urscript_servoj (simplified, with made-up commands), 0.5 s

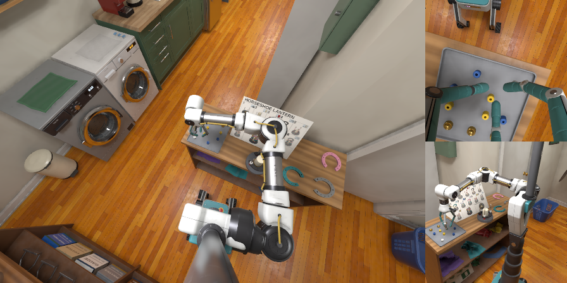R joints 100 -3 -97 91 99 -84 26, 488 207 120, -1 -1 -100, 39 92 -1, 27, tips 0 -20 199, 17 10 199, -17 10 200. Torso joints 370. Base. Camera 60 12 1013, 40 10 -91, 25 -97 0
servoj([1.7475, -0.0600, -1.6847, 1.5801, 1.7265, -1.4590, 0.4540])
rq_move(215)
set_thumb([0.000, -0.020, 0.199])
set_index([0.017, 0.010, 0.199])
set_middle([-0.017, 0.010, 0.200])
set_torso([0.370])
set_base([0.000, 0.000, 0.0000])

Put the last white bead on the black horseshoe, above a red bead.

servoj([1.6387, -0.2097, -1.7611, 1.3693, 1.6475, -1.3865, 0.4007])
set_middle([-0.018, 0.010, 0.199])
set_torso([0.371])
